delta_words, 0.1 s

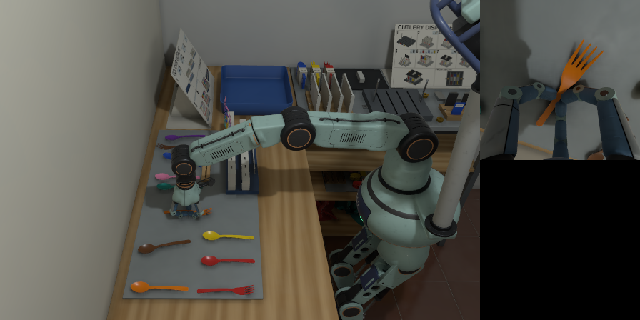R -154 1116 1025, 0 100 6, -3 6 -100, 6, tips 0 -14 132, 7 6 130, -8 7 130. Base. Camera 1973, 1 65 76, 100 -2 0

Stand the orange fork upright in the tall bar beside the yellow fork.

R up 2 close 6t500506497i497497498m503497498 B500500500
